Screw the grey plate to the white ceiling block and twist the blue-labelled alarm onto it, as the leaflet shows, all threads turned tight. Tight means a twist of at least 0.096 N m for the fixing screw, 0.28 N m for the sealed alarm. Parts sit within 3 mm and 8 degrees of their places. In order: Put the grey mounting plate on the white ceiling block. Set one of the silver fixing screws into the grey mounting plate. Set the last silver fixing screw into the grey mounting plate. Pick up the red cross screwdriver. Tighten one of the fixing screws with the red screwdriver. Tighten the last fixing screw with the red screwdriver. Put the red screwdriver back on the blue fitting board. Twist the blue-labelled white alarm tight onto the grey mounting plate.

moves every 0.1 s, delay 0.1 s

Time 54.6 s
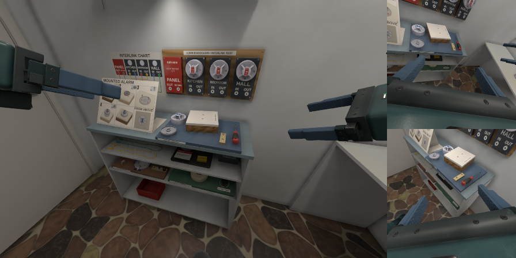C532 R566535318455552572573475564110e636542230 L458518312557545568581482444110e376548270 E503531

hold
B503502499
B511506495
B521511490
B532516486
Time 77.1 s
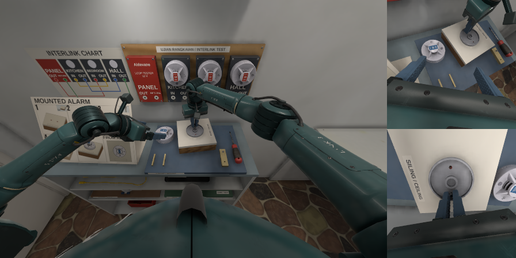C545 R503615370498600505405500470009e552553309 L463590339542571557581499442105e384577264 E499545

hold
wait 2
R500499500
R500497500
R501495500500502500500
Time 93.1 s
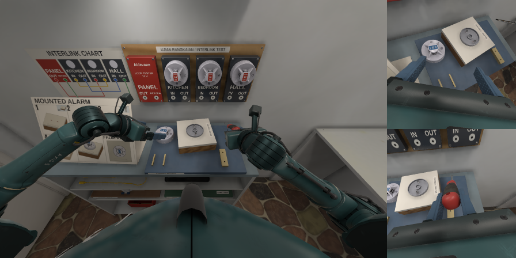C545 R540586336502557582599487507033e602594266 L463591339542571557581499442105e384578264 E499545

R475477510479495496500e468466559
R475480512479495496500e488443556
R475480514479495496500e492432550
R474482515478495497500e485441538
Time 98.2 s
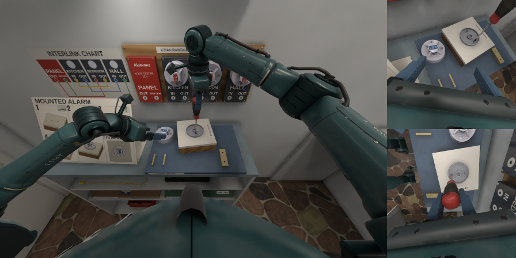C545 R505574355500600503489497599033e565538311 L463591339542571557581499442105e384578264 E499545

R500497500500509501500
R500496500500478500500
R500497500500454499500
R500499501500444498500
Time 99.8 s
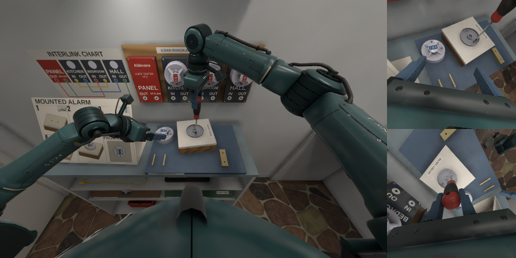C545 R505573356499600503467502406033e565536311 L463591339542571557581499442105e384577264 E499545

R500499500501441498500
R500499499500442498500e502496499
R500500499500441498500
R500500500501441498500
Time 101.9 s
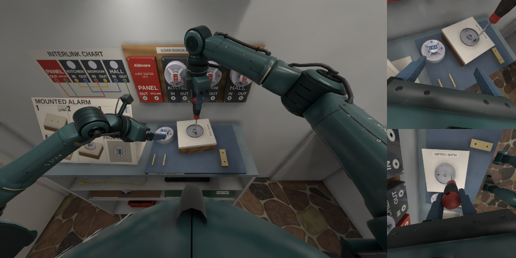C545 R505574356499600503528503404033e565536311 L463591339542571557581499442105e384577264 E499545

R500503500499560502500
R500503500499561502500e501500500
R500503500499560502500
R501504500499560502500
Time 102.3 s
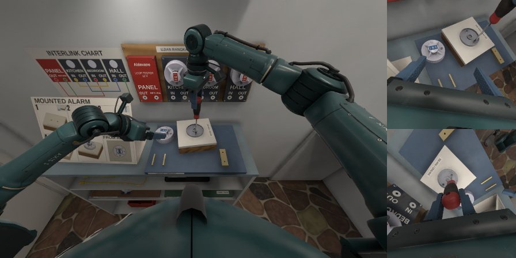C545 R505574356500600503443502418033e565536311 L463591339542571557581499442105e384578264 E499545

R501504500499559502500
R500504500499560502500
R500504499500559502500e501503500
R500504499500560502500e502501500
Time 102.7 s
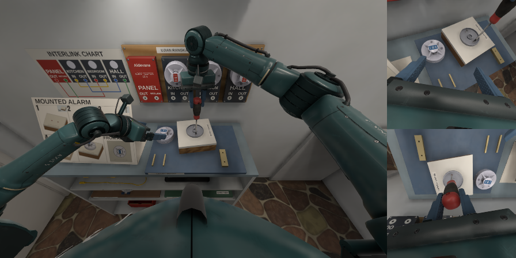C545 R505574356500600503400500491033e565537311 L463591339542571557581499442105e384577264 E499545

R500504500499560503500
R500503500499559503500
R500503500500559502500
R499503499500560502500
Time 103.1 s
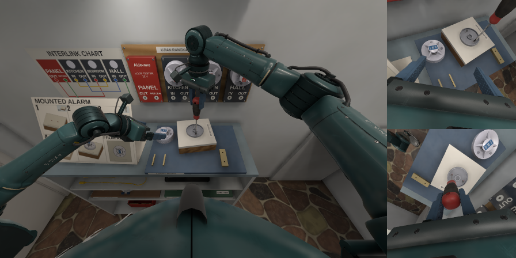C545 R506574355499600503431497572033e565538311 L463591339542571557581499442105e384577264 E499545

R500503500500559502500e501503500
R500503500500556502500
R500499500500536502500
R500495500500510501500
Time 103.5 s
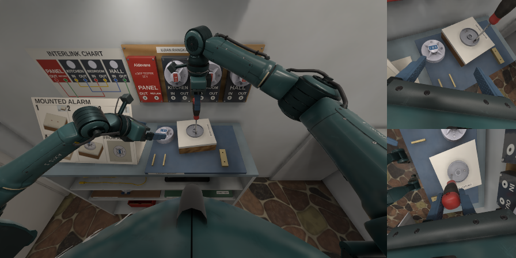C545 R505574355499600503505497600033e565539311 L463591339542571557581499442105e384577264 E499545

R500494501500478500500
R500497501500454498500
R500500500500444498500e501495499
R500500500500441498500
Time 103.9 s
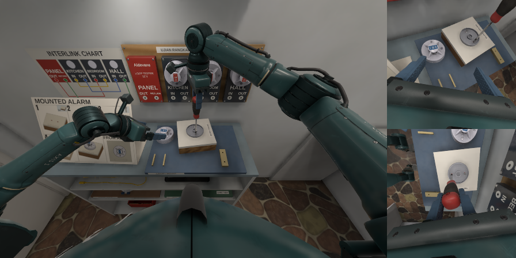C545 R505573355499600503464497593033e564538311 L463591339542571557581499442105e384577264 E499545

R501499501501441498500
R500499501500442498500
R500500501500441498500e500495500
R500500500500441498500
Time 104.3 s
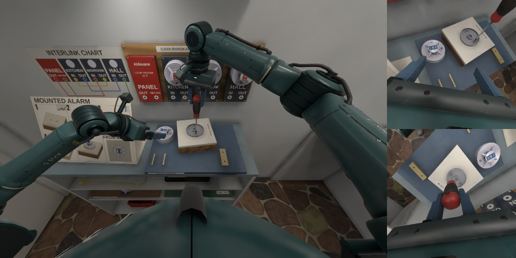C545 R505572355499600503405499531033e565536311 L463590339542571557581499442105e384577264 E499545

R500500500500442498500
R499500500500442499500
R499500500500442499500
R500500500501442498500e501495500
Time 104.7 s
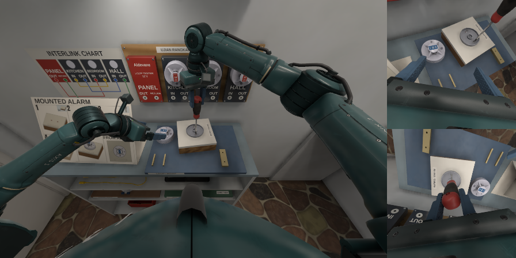C545 R505573355499600503416501446033e565536311 L463591339542571557581499442105e384577264 E499545

R500499500501441498500
R499499500500441498500
R499500500500441498500
R499500500500442498500
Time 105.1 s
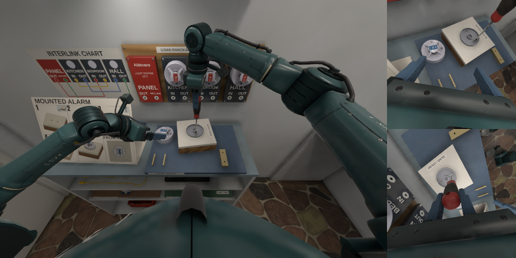C545 R505573355499600503488503401033e565535311 L463591339542571557581499442105e384577264 E499545

R500500499500441498500e500496500
R500500499501442499500
R500499500501442499500
R500500500500440498500
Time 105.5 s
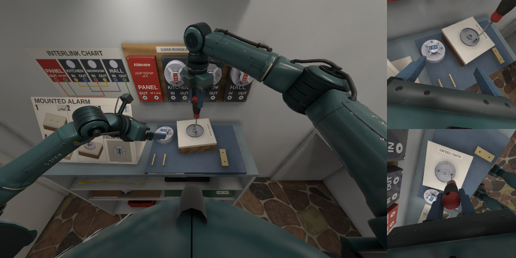C545 R505572355499600503569503428033e565534311 L463591339542571557581499442105e384577264 E499545

R500500499500441498500
R500501499500446498500e502498499
R501504500501466499500
R500507500
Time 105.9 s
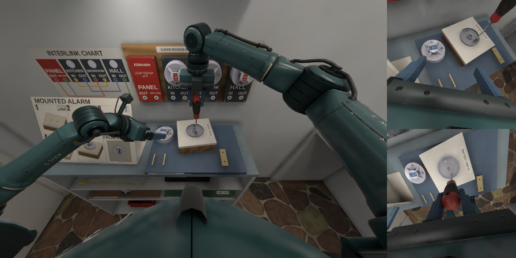C545 R505573355500600503600500501033e565534311 L463590339542571557581499442105e384577264 E499545

hold
R500503500499500500500
hold
hold
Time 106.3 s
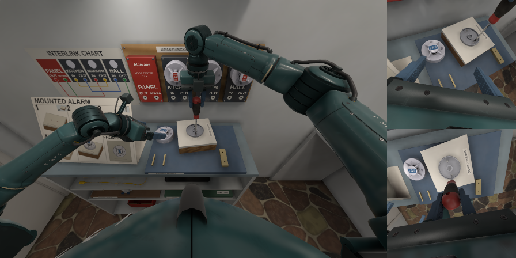C545 R505574355499600503600501506033e566534311 L463590339542571557581499442105e384577264 E499545

R500504500499525501500
R499504500499550501500
R499504500499558502500e500501500
R500504500499560502500
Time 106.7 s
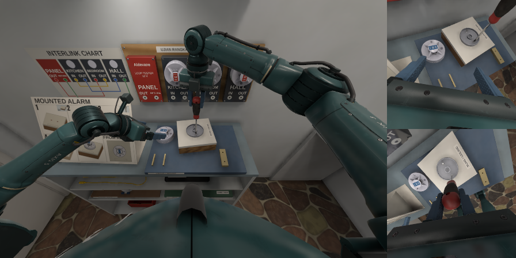C545 R505574355500600503592502461033e565535311 L463590339542571557581499442105e384577264 E499545

R500504501499560502500
R500504501499560502500
R500504501499560502500
R500504500499560502500e500503500
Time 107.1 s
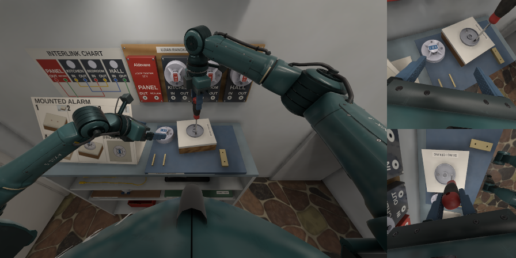C545 R505574356499600503528503404033e565536311 L463591339542571557581499442105e384577264 E499545

R500504500499560502500e501500500
R500504500500560502500
R500504500500560502500
R501504501499560503500
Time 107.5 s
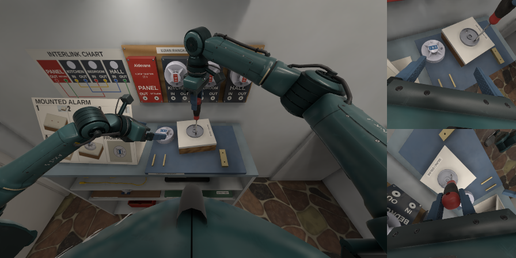C545 R505575356500600503444503417033e565536311 L463591339542571557581499442105e384577264 E499545

R501504501499560503500e501504500
R500504500500561502500e501502500
R500504500500560502500e502505500
R500504500500560502500e500505500
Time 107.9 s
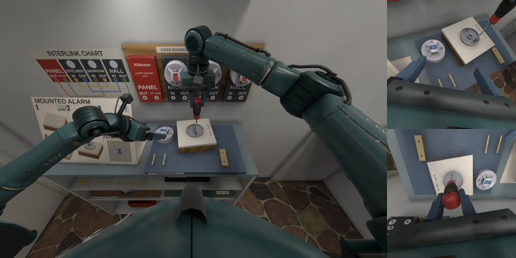C545 R505574356500600503400500492033e565537311 L463590339542571557581499442105e384577264 E499545

R500504500500559502500e501504500
R500504500500560502500e501505500
R500504500500561502500e502504500
R500504500500560502500
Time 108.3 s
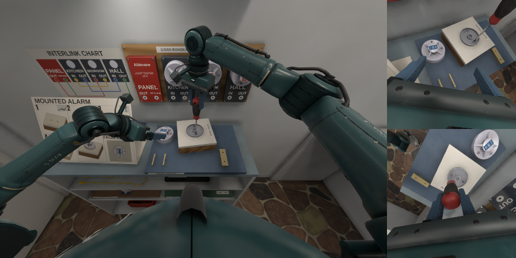C545 R506574355500600503430497572033e565538311 L463590339542571557581499442105e384577264 E499545

R500504500500559502500
R500503500500556502500
R500499500500536501500
R500496500500509500500
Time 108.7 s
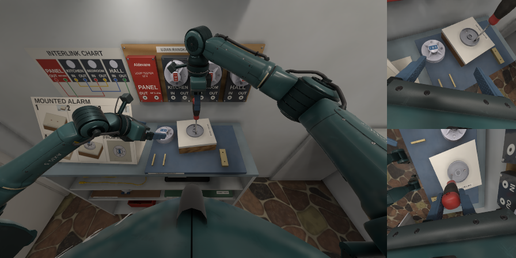C545 R505574355499600503504497600033e565540311 L463590339542571557581499442105e384577264 E499545

R500495500500478500500
R501497500500454499500
R501499501500444498500e501495501
R500500501500442498500
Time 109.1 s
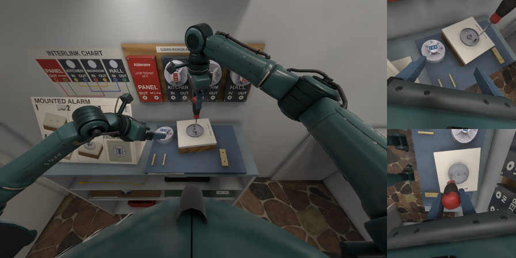C545 R506573355499600503463497593033e565539311 L463590339542571557581499442105e384577264 E499545

R500500501500441498500
R500500501500441498500e501495499
R500500501500441498500
R500499500501441499500
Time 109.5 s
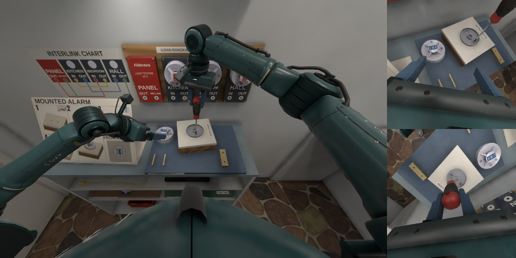C545 R506573355499600503405499531033e565537311 L463591339542571557581499442105e384577264 E499545

R499500500500442499500
R500500500500442498500
R499500500501441498500e500496500
R499500500501441498500
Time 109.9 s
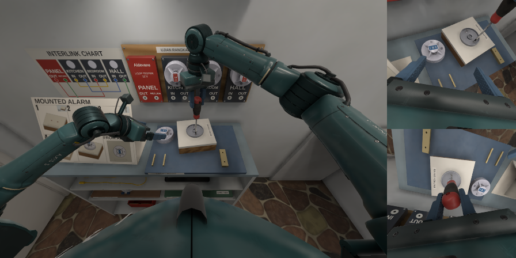C545 R505573355499600503416501446033e565537311 L463591339542571557581499442105e384577264 E499545

R499499500500442498500
R499499500500441498500e499495500
R500500500501441498500
R500500500501442498500
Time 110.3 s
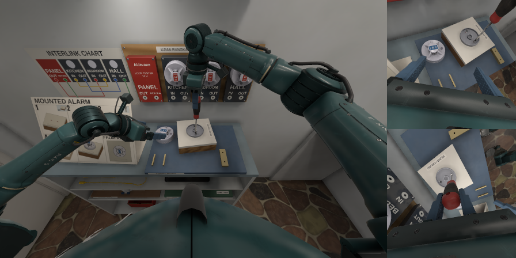C545 R505573356499600503488503401033e565535311 L463591339542571557581499442105e384577264 E499545

R500500499500441498500
R499500499500442498500
R500500499500441499500e502496500
R500500499500441499500
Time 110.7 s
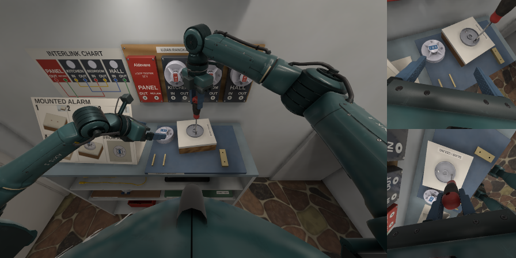C545 R505574355499600503570503428033e565535311 L463591339542571557581499442105e384577264 E499545

R501499500501442498500
R500501500501445498500
R500504500500466499500
R500507500500487500500
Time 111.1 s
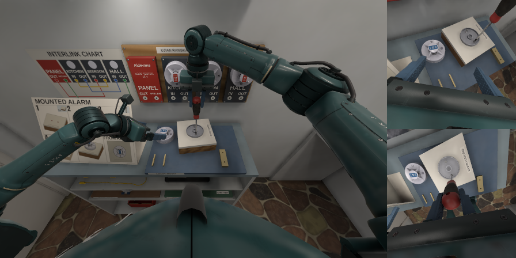C545 R505574355499600503600501501033e565535311 L463591339542571557581499442105e384577264 E499545

R500506500
hold
hold
R500504501499525501500
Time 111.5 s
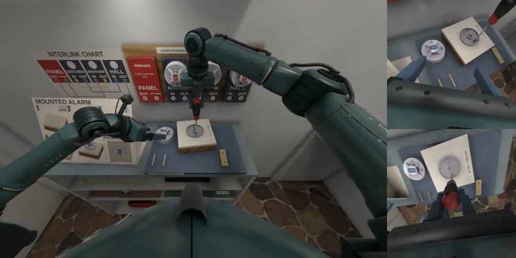C545 R505575355499600503600501507033e566536311 L463591339542571557581499442105e384577264 E499545

R500503501499550502500e500500500
R500503501499559502500
R500503501499559502500
R499503501499560501500
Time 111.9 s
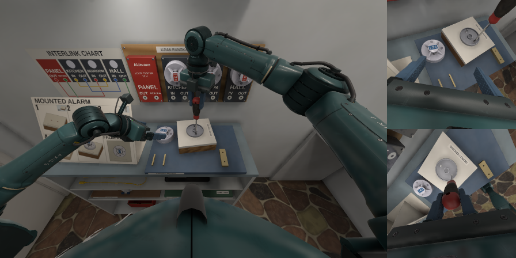C545 R505574355499600503581503442032e566535311 L463591339542571557581499442105e384577264 E499545

R499503500499560501500
R500503500500560502500e501502500
R501503500500559502500
R501503501499560502500
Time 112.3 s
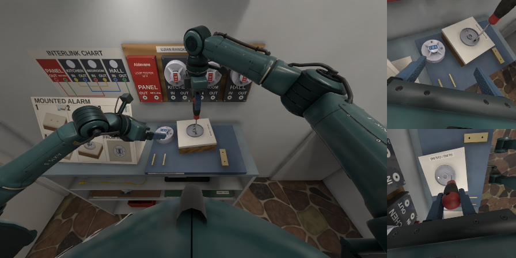C545 R505574356499600504506504400032e565535311 L463590339542571557581499442105e384577264 E499545

R501503501499560502500e500502500
R501503500499560502500
R501503500500559502500
R500503500500560502500
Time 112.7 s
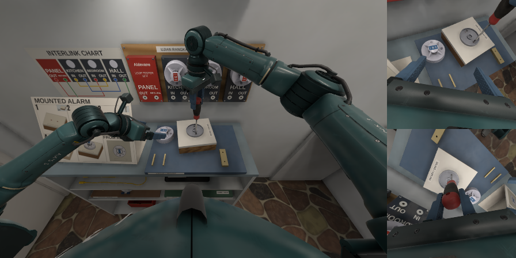C545 R505574356499600503427502432032e565536311 L463590339542571557581499442105e384577264 E499545

R500503500499560502500e500504500
R500503500499560502500
R500503499500560503500
R500503499500560502500e502503500
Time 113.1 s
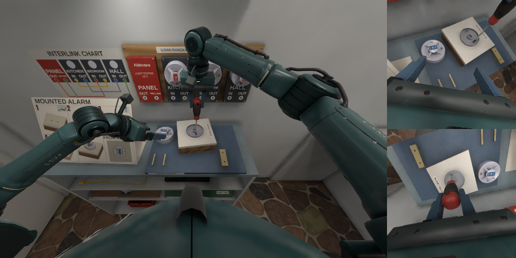C545 R506575356500600503401499514032e564538311 L463591339542571557581499442105e384577264 E499545

R500503500500559503500
R500503500499560503500
R500503500500560502500
R499503500500560502500e499505500
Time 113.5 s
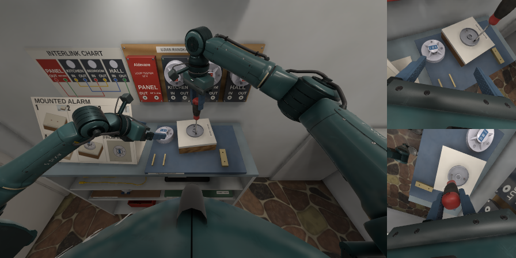C545 R506575355499600503448497585032e565539311 L463590339542571557581499442105e384577264 E499545

R499503500500556502500
R500499500500536502500
R500495500500510501500
R500495500500478500500
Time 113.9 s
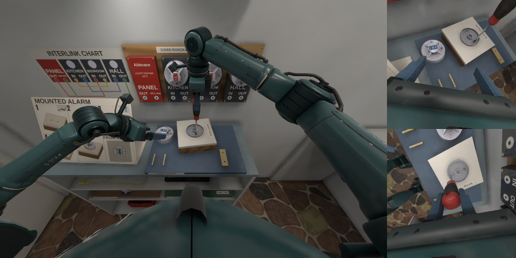C545 R506575355499600503508497600033e564541311 L463591339542571557581499442105e384577264 E499545

R500497500500454499500e502493500
R501499501501444498500
R501499501501442498500
R500500501500442498500
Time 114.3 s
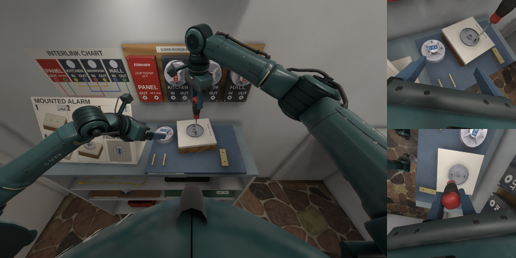C545 R506573355499600503444497583033e565539311 L463590339542571557581499442105e384577264 E499545

R500500501500442498500e499494500
R499500500500442498500
R500499500500442498500
R500500500500441498500
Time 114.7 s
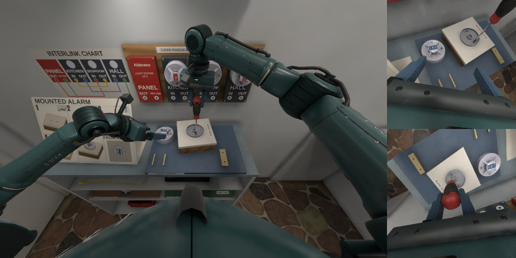C545 R505574355499600503400499510033e565538311 L463591339542571557581499442105e384577264 E499545

R500500500500441498500
R499500500500441499500e500496500
R499499500501441499500
R500499500501441498500
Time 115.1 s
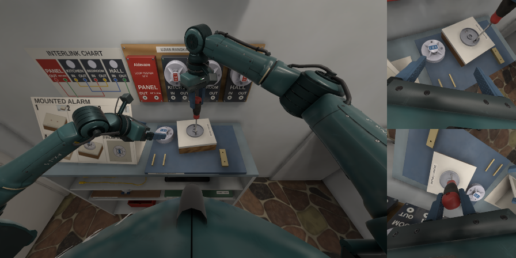C545 R505573355499600502429501429033e565536311 L463590339542571557581499442105e384577264 E499545

R499500500501441498500
R499500500500441498500e501496499
R499500500500442498500
R500499500500441498500
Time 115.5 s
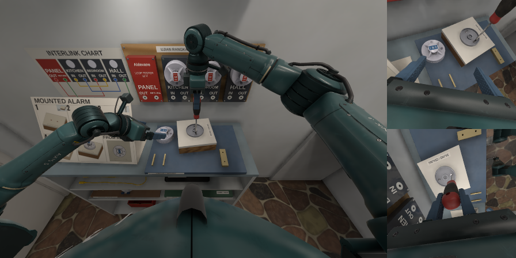C545 R505573356499600503511503401033e565535311 L463590339542571557581499442105e384577264 E499545

R500500499500441498500
R500500499501442499500e503496500
R500500499501441499500
R500499499500442498500
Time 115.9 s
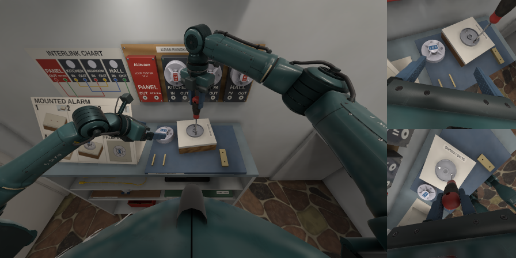C545 R505573355499600503584503445033e565535311 L463591339542571557581499442105e384577264 E499545

R500501500500446498500
R500504500500465499500
R500508500
R500506500
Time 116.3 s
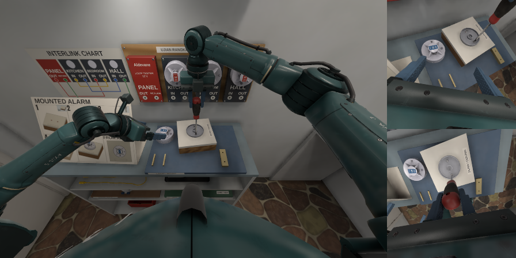C545 R505575355499600503600501506033e565535311 L463591339542571557581499442105e384577264 E499545

R500503500500500500500
hold
hold
R500503501500525501500
R500504501500550502500e501502500
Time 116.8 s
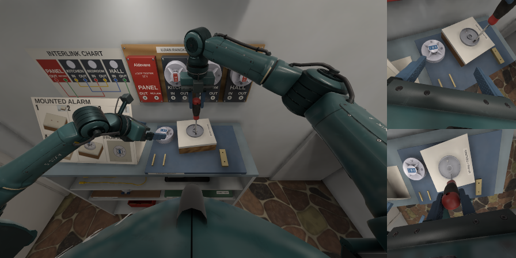C545 R505575355499600503600501506033e565536311 L463591339542571557581499442105e384577264 E499545

R500504501500559502500
R500504501499559502500
R500504501499560502500e500503500
R500504501499560502500e500501500
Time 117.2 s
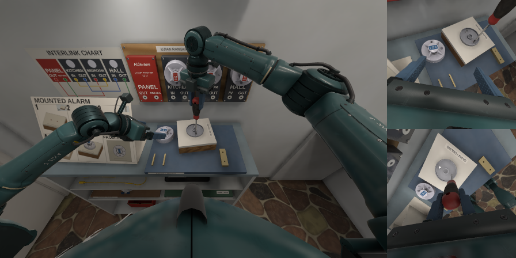C545 R505574355499600503574503433032e565536311 L463590339542571557581499442105e384577264 E499545

R500504501499560502500e498502501
R500504501499560502500e500502500
R500504500499560502500e500504500
R501504500499560502500e501504500
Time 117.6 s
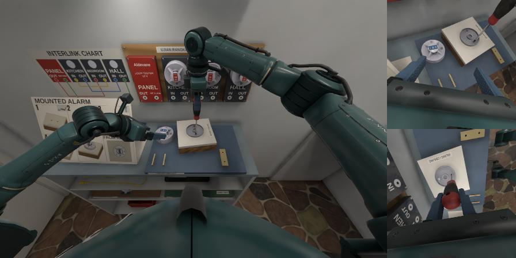C545 R505575356499600503496503400032e565536311 L463591339542571557581499442105e384577264 E499545

R500504500499560502500
R500504500499560502500
R500504500499560502500
R501504500499559502500
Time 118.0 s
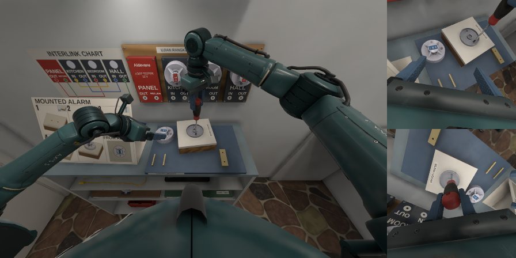C545 R505575356500600504419502441032e565538311 L463591339542571557581499442105e384577264 E499545

R501504500499559503500e501503501
R500504499500560503500
R500504499500560502500
R499504500499560502500
